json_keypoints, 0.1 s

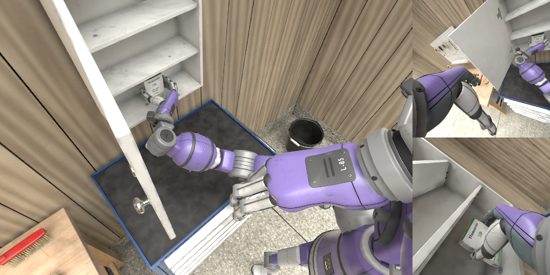R 609 -469 1331, 70 -71 1, -71 -70 0, 67, tips 15 7 125, 21 89 125, 4 88 125, -13 88 122. L 291 -6 1579, 0 0 -100, -100 0 0, 96, tips 15 12 123, 21 -106 124, 4 -106 125, -13 -107 122. Camera 387 125 1909, 4 -56 -82, -100 -8 0
{"right": {"points": [524.2, -383.4, 1330.1, 639.4, -438.3, 1331.1, 577.7, -499.3, 1330.8], "thumb": [15.2, 6.8, 124.6], "index": [20.9, 88.7, 125.4], "middle": [3.9, 88.5, 125.2], "ring": [-12.7, 87.8, 121.6]}, "left": {"points": [291.2, -5.6, 1698.9, 233.1, -5.6, 1579.0, 349.1, -5.6, 1578.9], "thumb": [15.0, 12.0, 123.1], "index": [21.1, -105.6, 124.2], "middle": [3.9, -106.2, 125.3], "ring": [-12.6, -106.9, 121.5]}}

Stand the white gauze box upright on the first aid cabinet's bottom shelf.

{"right": {"points": [525.8, -384.5, 1324.1, 635.8, -444.3, 1325.1, 585.0, -494.9, 1324.8], "thumb": [14.9, 20.0, 124.3], "index": [20.8, 81.8, 125.5], "middle": [4.4, 83.6, 124.3], "ring": [-12.6, 85.8, 121.6]}, "left": {"points": [291.0, -5.4, 1699.0, 232.9, -5.5, 1579.1, 348.9, -5.5, 1579.0]}}
